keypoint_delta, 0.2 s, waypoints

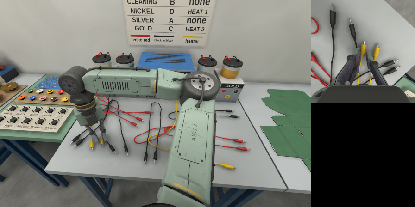R -222 477 342, 7 99 -11, -86 0 -50, 16. Base. Camera 1300, 0 66 75, 100 0 0

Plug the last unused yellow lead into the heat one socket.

R509503503524500502468500489 B500500500
